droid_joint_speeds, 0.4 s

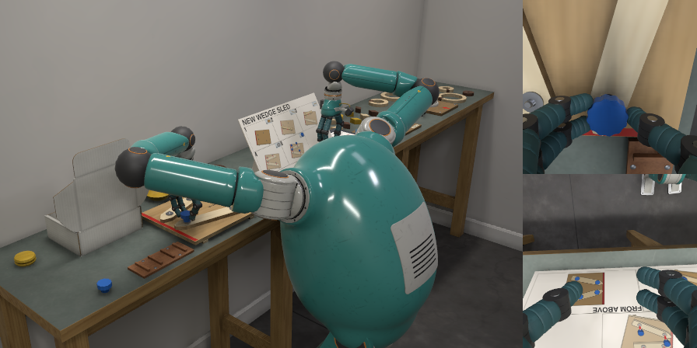R joints 136 119 -99 127 111 -99 -54, 318 -398 168, 0 0 -100, 0 100 0, 49, tips 0 -34 146, 12 32 147, -12 32 147. L joints 109 67 -82 113 -80 82 -113, 446 162 63, -1 0 -100, -100 4 1, 29, tips 0 23 145, 12 -23 146, -12 -23 147. Torso joints 435. Base. Camera -727 1209 865, 59 -70 -40, -76 -64 0

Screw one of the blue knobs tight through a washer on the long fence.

[0.01, 0.00, 0.01, 0.00, 0.01, -0.01, 0.00, 0.61, 0.000, 0.000, 0.000, 0.000, 0.000, 0.000, 0.000, 0.000, 0.000, -0.05, -0.01, 0.10, 0.00, -0.03, 0.08, -2.05, 0.89, 0.000, 0.009, 0.003, 0.000, -0.006, 0.000, 0.000, -0.006, 0.000, -0.003, 0.000, 0.000, 0.000]
